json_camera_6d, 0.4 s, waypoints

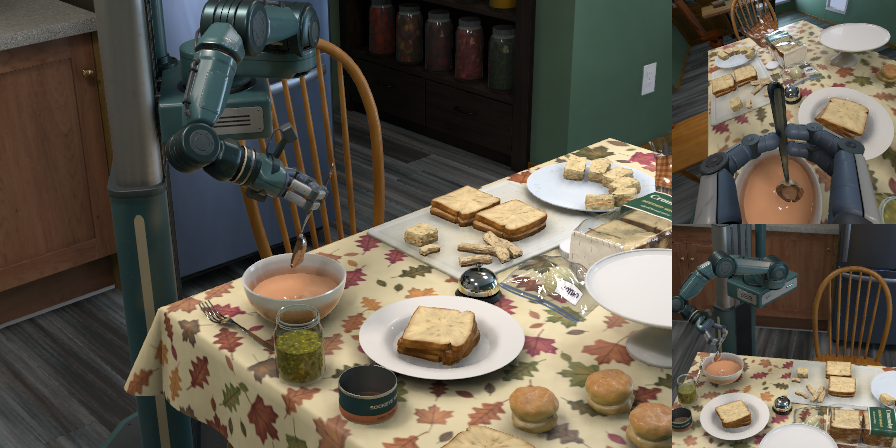R -22 -48 1772, 84 29 45, 29 48 -83, 4, tips 0 -11 109, 10 7 109, -10 8 109. Camera 918, -3 -91 -41
{"arm": {"position": [-0.022, -0.048, 1.772], "rotation": [0.456, -0.831, -0.319, 0.286, 0.476, -0.832], "gripper": 0.004, "thumb": [0.000, -0.011, 0.109], "index": [0.010, 0.007, 0.109], "middle": [-0.010, 0.008, 0.109]}}

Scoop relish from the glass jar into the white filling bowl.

{"arm": {"position": [-0.010, -0.030, 1.690], "rotation": [0.543, -0.782, -0.305, 0.227, 0.487, -0.844], "gripper": 0.000, "thumb": [0.000, -0.008, 0.107], "index": [0.010, 0.005, 0.108], "middle": [-0.010, 0.006, 0.108]}}
